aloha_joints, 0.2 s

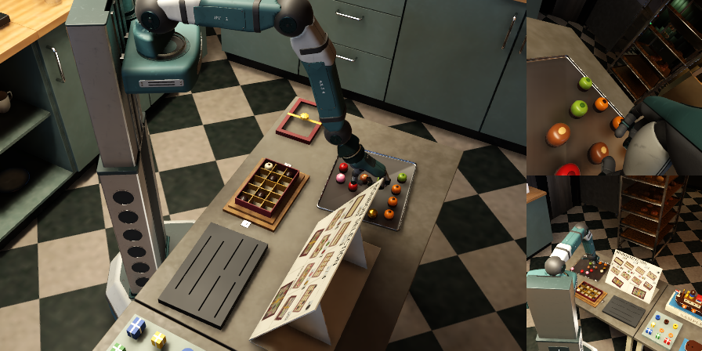R joints 18 77 85 -19 0, 633 -172 48, 0 0 -100, 95 -31 0, 19, tips 16 23 107, 17 70 108, 6 44 74. Torso joints 860. Base. Camera 228 -1265 1231, 6 70 -71, 100 -6 2
[0.317, 1.348, 1.477, -0.329, -0.001, 0.20, 0.016, 0.023, 0.107, 0.017, 0.070, 0.108, 0.006, 0.044, 0.074, 0.860, 0.000, 0.000, 0.000]

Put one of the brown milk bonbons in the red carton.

[0.318, 1.374, 1.449, -0.327, -0.002, 0.20, 0.016, 0.023, 0.107, 0.016, 0.070, 0.108, 0.006, 0.044, 0.073, 0.860, 0.000, 0.000, 0.000]
